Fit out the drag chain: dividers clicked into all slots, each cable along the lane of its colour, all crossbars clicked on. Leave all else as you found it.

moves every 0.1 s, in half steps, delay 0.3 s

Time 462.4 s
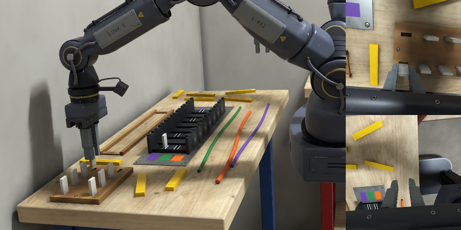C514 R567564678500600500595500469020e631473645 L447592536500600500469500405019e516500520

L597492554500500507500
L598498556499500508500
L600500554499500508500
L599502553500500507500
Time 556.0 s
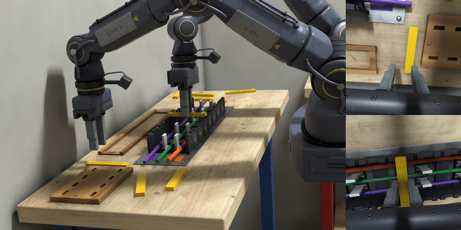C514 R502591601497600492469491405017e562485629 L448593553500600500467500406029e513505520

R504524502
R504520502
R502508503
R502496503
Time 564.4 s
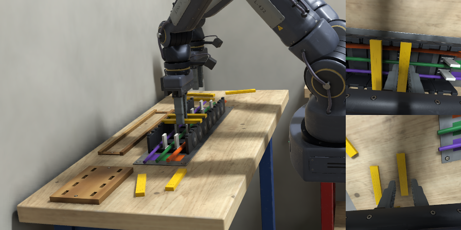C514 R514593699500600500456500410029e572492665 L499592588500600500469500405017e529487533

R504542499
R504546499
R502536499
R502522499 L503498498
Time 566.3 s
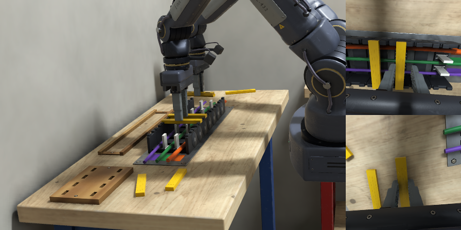C514 R515596698500600500456500410017e571493666 L498588586500600500464500407029e532485529

R487496371496494501500 L494500401499568498500
R489498367496494501500 L493498402499568498500
R489498367494494502500 L492498405500568500500
R488498366494492502500 L494500404500570500500
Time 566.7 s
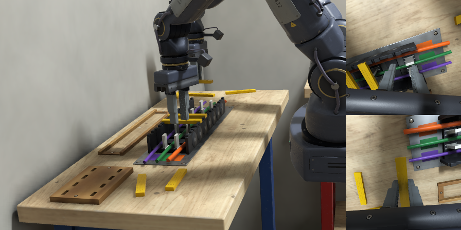C514 R513585679499600498459498409017e576485658 L497585564500600500429500430029e538482513

R488500370494492502500 L496500402500568500500
R488500370494494502500 L495500398498568501500
R490498372494496502500 L494506394498562501500
R489500375495494504500 L495516395500554500500
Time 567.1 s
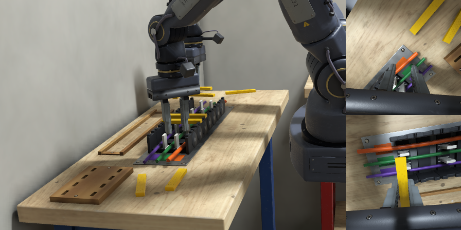C514 R510585650498600495464495407017e575481649 L495585542500600500403500474029e545481502

R490506399 L496532430500536500500
R494510424497498500500 L500542467498518501500e481518482
R497508460 L502530493498506501500
hold
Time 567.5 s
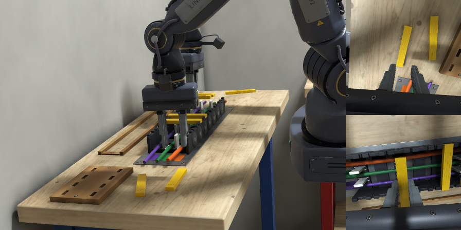C514 R507585622497600491468491406017e571481640 L494587519500600501402500520029e551481495

hold
L501498502
hold
hold
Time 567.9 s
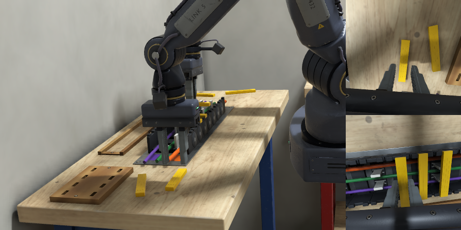C514 R506587611497599490469490405017e568482635 L493593515500600500404500528029e548483492

R502498503 L503498500
hold
R502500503
hold
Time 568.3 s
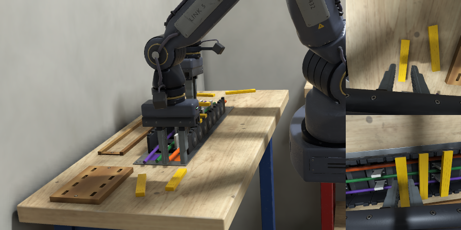C514 R506587611497599490469490405017e568482635 L493593515500600500404500527029e548483492

hold
hold
R504508502
R504516502
R501518502
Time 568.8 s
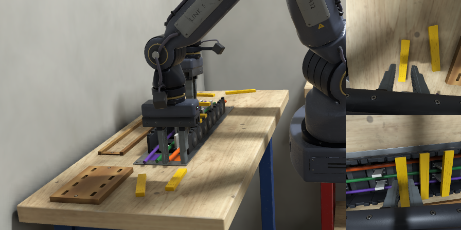C514 R506587612497599490469490405017e568482636 L493593515500600500404500527029e548483492

R501514502
R504508505
R503504508501500502500
R504504505512500499500
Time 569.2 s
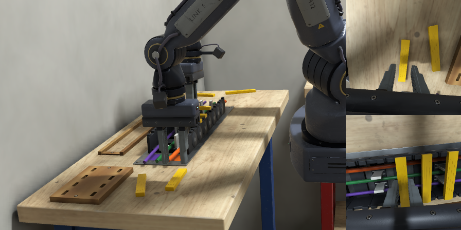C514 R506590612497599490469490405017e567483635 L493593515500600500404500527029e548483492

R501506502521500494500
R503516500
R503522500504500499500
R504524502
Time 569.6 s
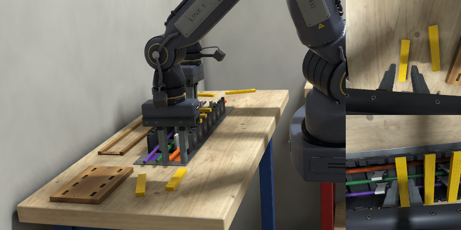C514 R506592612498600496469495405017e566483634 L493593515500600500404500527029e548483492

R504520502
R503508500
R504498502
R503494500
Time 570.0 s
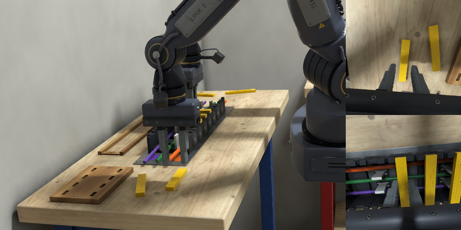C514 R506592612499600500469500405017e564484630 L494593515500600500404500527029e548483492

hold
hold
hold
R503494500500500500512 L502520503
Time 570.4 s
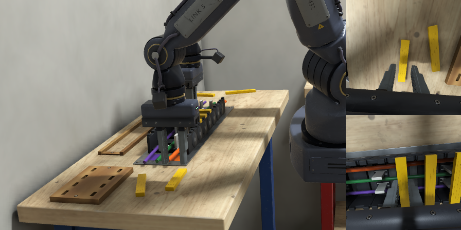C514 R506592612500600500469500405017e565483630 L493593515500600500404500527029e548483492

L502542503
L501546502
L501536502
L503522500
L503510500500500500471
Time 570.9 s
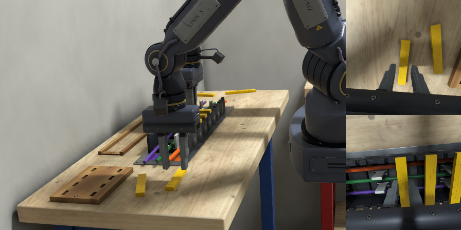C514 R506592612499600500469500405019e565483630 L493598515500600500404500527029e545485492

L503504500
L501502502
hold
hold
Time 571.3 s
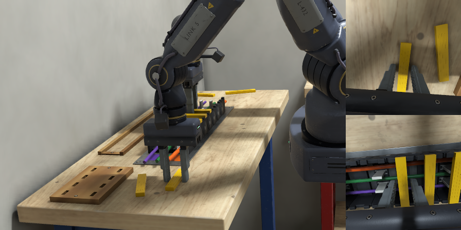C514 R506592612500600500469500405029e565483630 L493604515500600500404500527029e541487492

hold
hold
R504478515 L503470500
R507460535 L504438505500498500500
R512464574500504500500 L504416522498488501500
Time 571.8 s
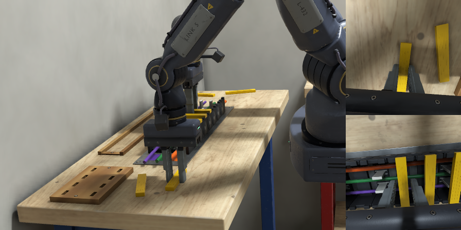C514 R506592612500600500469500405029e565483630 L493604515500600500404500527017e541488492

R516482609500506500500 L503414543498474501500
R516494626500506500500 L502442572498454504500
R516498629500506500500 L502474592498438504500
R515498627500508500500 L502492594498432504500
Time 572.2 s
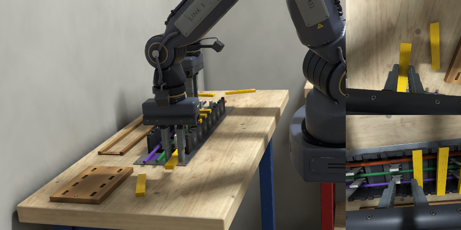C514 R508585624500600500467500406029e569481635 L494591518499600500402499521017e548483493

R515498625500510500500 L503498586498432504500
R518498628502510499500 L505498582499428506500
R517498623502508499500 L504498578499430506500
R517500623500508500500 L503498579498430504500
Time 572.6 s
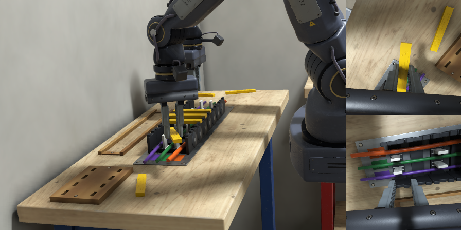C514 R511585651500600500462500407029e574481646 L493585537497600497403497476017e547481500

R515500627501508502500 L502500584498430504500
R516500626501508502500 L504500590499430506500
R515500625500508500500 L504502593499434506500
R515504625500508500500 L505506582498446504500
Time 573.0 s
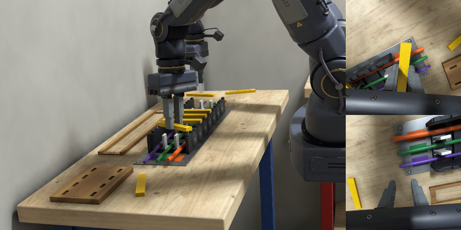C514 R514585679500600500456500410029e576484655 L494585554496600493428493431017e540481509

R514514613502506499500 L505510562500464503500e472516549
R511530577 L503506533501482502500e483512523
R506542534501502502500
R503530510
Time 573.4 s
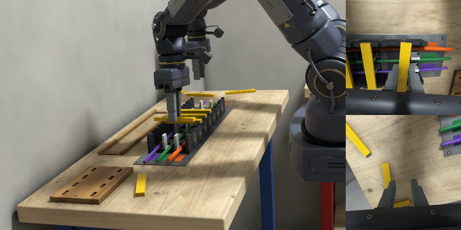C514 R517586707500600499451500413029e575490665 L494586573497599490465489407017e534484524

L502500496500500500500
hold
hold
hold
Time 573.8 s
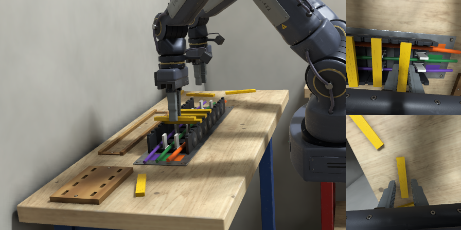C514 R518593715500600500450500414029e572497671 L494587576497599490469490405017e532485527

hold
R501498494
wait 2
L502498499
hold
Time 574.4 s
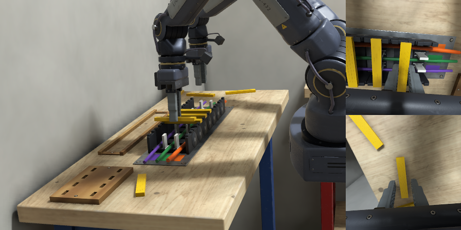C514 R518593714500600500450500414029e572497671 L494587576497599490469490405017e532485527

hold
L502508499
L502518499
L502518499
L502512499
L504508502
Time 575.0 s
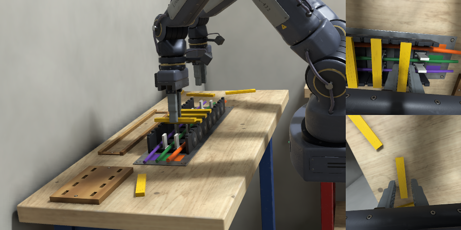C514 R518593714500600500450500414029e572497671 L495588576497599490469490405017e531485527

L505506504502500499500
L503506500510500497500
L502508499521500494500
L502514499516500495500
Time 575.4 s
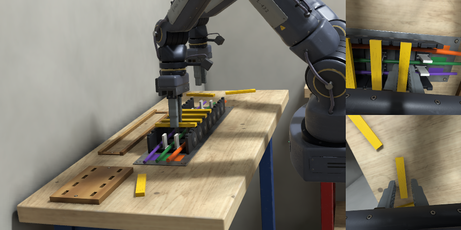C514 R518593714500600500450500414029e572497671 L495591577497599490469490405017e530486528

L502522499
L503524498
L502520499
R500498497 L502508499
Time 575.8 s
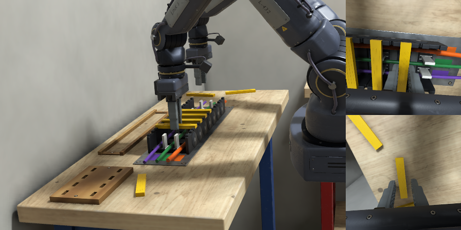C514 R518593714500600500450500414029e572496671 L495592577499600500469500405017e529487524

L502496499
L502494499
hold
hold
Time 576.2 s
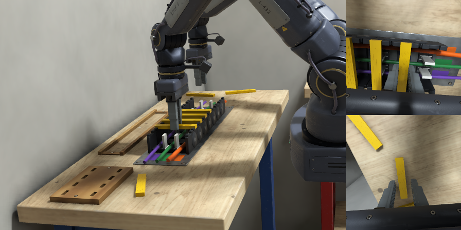C514 R518593714500600500450500414029e571497671 L495592577500600500469500405017e529487524

hold
R498520507500498500500 L502494499500500500512
R494542512
R497546510500498500500
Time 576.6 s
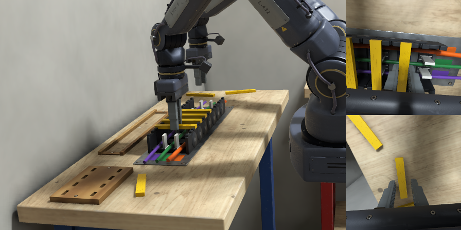C514 R518593714500600500450500414029e572496671 L495592577500600500469500405017e529487524

R500536503
R499522498
R500512497500500500471
R502504499
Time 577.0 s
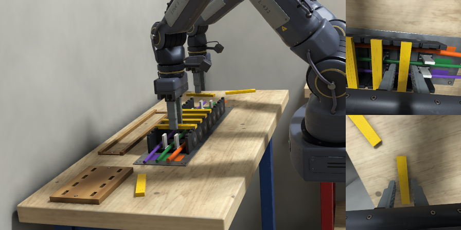C514 R517601716500600500451500413029e569501673 L495591577500600500469500405029e530486524

hold
hold
hold
hold
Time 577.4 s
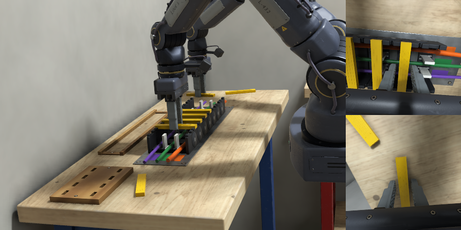C514 R517604716500600500451500413022e568503674 L495592577500600500469500405029e530486524

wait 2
R502468499 L497480487500504500500
R501436494 L494462469500512500500
R500414477 L484464434500530500500
R498414451500498500500 L472480401500546500500
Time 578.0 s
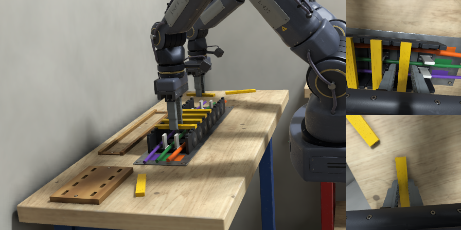C514 R517603716500600499451500413017e568503674 L495591576500600500469500405029e530486524

R494440416498496501500 L465492386500558500500
R493476389497494502500 L468498386500564500500
R493494379496492501500 L467500389500570500500
R493498376496492501500 L470500392500570500500
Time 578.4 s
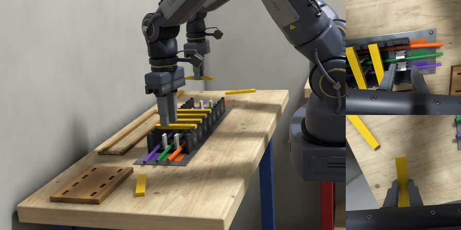C514 R516586709500600500452500412017e573494669 L490585560500600500445500416029e534484514

R492498375496492501500 L469500390500570500500
R492498375494490502500 L468500386498568501500
R493500376494490502500 L466506387498562501500
R493500379496492501500 L469514398500550500500e495524458
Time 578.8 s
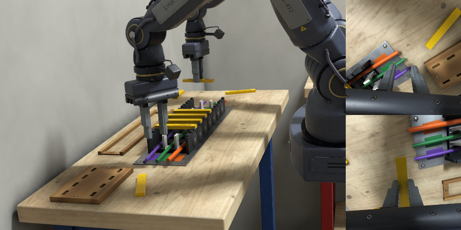C514 R514585683499600497457497410017e577486660 L483585536500600501411500454029e538485502

R492498378496492501500 L482532431500532500500
R492498378495492504500 L493544468498516501500
R493500379495492504500 L498530494498506501500
R494502384496494501500
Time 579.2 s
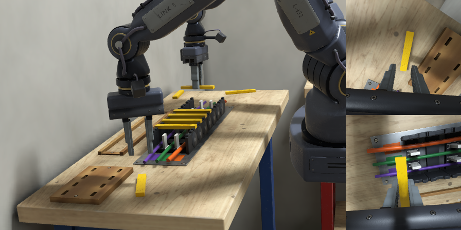C514 R512585656498600494463494407017e578482652 L475588513500600501400500494029e539488492

R496506407497496500500 L503498500
R497510434
R499506466498498501500
hold
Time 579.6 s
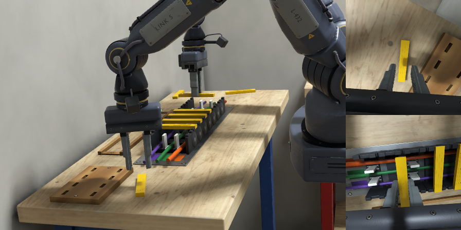C514 R510585630497600491468491406017e575480644 L475593511500600500400500498029e537491490

hold
hold
hold
hold
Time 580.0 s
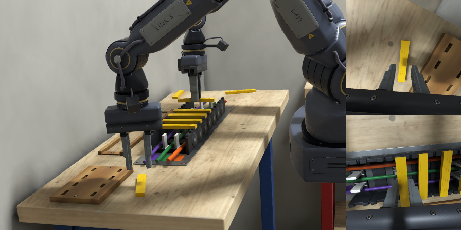C514 R510587623497600491469490405017e573480641 L475593511500600500400500498029e537491490

R502500503
R504500505 L502498503
hold
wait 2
R502508503
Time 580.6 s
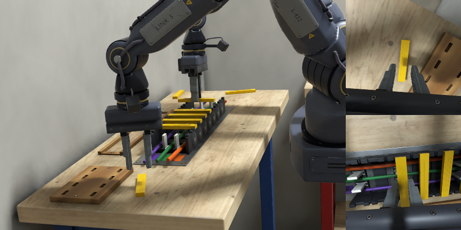C514 R510587624497599490469490405017e573480641 L475593511500600500400500498029e537491490

R502516503
R502518503
R501512502
R502508503
R505506506
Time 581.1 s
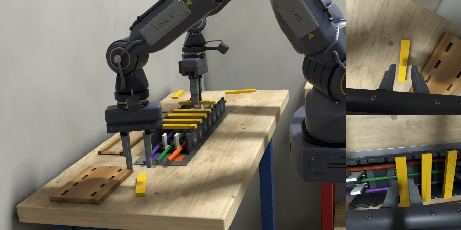C514 R510589624497599490469490405017e572481641 L475593511500600500400500498029e537491490

R504506505510500497500
R502508503521500494500
R501514502516500495500
R503520500
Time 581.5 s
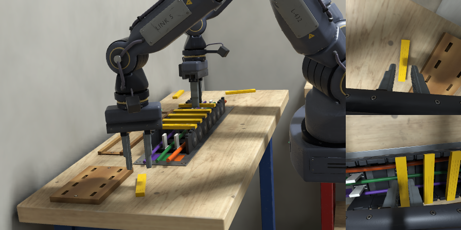C514 R510591624497600491469490405017e571482642 L475593511500600500400500498029e537491490

R504522502
hold
R504508502
R504496502
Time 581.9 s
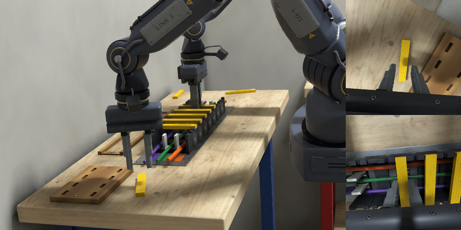C514 R510592624500600500469500405017e568482636 L475593511500600500400500498029e537491490

R504494502
hold
hold
hold
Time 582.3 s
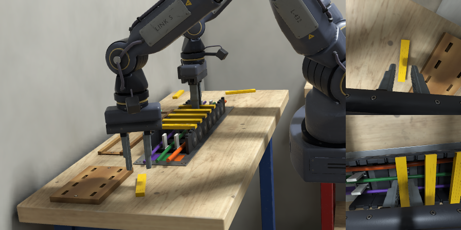C514 R510592624500600500469500405017e568482636 L475593511500600500400500498029e537491490

R504494502500500500512 L504522502
L502544503
L502544503
L501534502
L501522502
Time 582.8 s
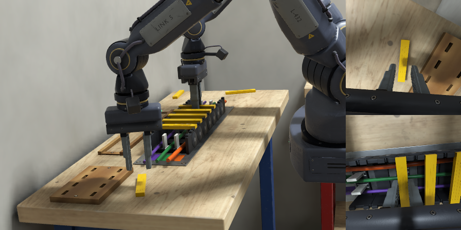C514 R510592624500600500469500405017e568482636 L475595511500600500400500498029e536492490

L503510500500500500471
L503504500
hold
L501500502
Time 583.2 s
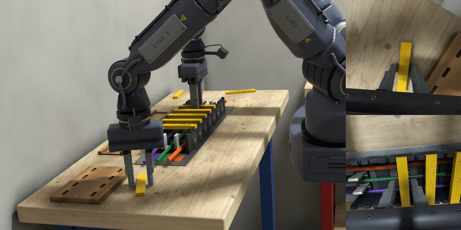C514 R510591625500600500469500405029e569482636 L475603512500600500400500498029e532495490

hold
hold
hold
hold
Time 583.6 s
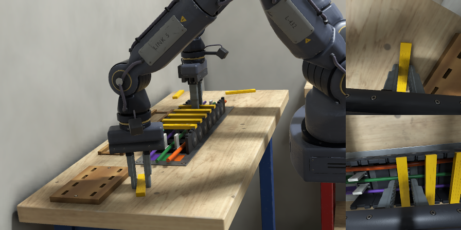C514 R510591624500600500469500405029e569482636 L475604511500600500400500498017e532496490

R507478512500498500500 L503470500
R515460529 L502438503500498500500
R533466566500496500500 L507416520498490501500
R547482597500492500500 L514414542498476501500
R554492613500490500500 L523440573498456504500
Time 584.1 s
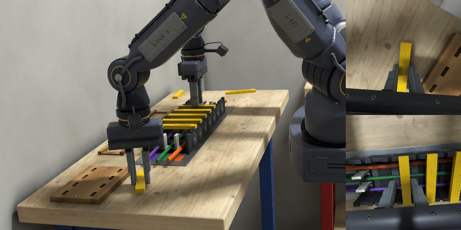C514 R511588626500600500470500405029e570481637 L475600511500600500400500498017e533495490

R553496615500488500500 L529472594496440505500
R553500615500486500500 L530492595496432505500
R553500611500486500500 L528498589498432504500
R555498611500486500500 L529500586498430504500
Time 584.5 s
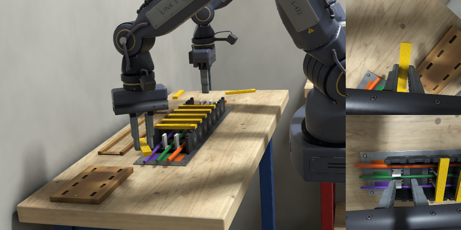C514 R521585647500600500476500403029e581478646 L478586523498600498404497473017e540487495

R551498609500486500500 L527498585496432505500
R553500611502488499500 L529500591496432505500e478502550
R554500613502488499500 L530502595498434504500
R551498609500486500500 L527506580500450503500
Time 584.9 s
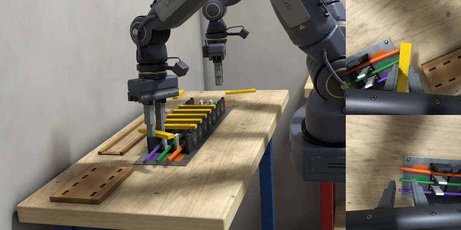C514 R532585672500600499486499401029e591478654 L484585543496600494430493429017e538484505

R553498611501488502500 L522510561500466503500
R553506608503490500500 L512506531
R550514601502490499500 L503500508500496500500
R531532567
